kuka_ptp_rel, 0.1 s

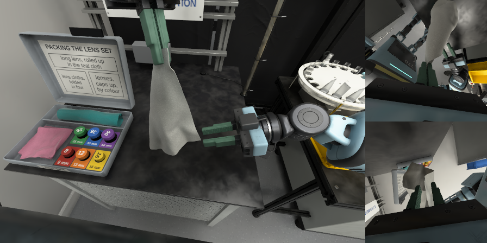R joints 103 50 -86 116 140 -33 111, 426 -22 151, -11 95 -29, -99 -12 0, 26. L joints 150 25 -97 81 149 -101 108, 436 79 347, -47 -26 -85, 67 -73 -15, 2. Torso joints 369. Base. Head 8 50. Camera 204 11 467, 64 9 -77, 14 -99 0

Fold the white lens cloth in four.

R: PTP_REL {A1 0.03, A2 -0.66, A3 -0.27, A4 -0.14, A5 -0.40, A6 0.54, A7 0.32}
L: GRIP(0.0)
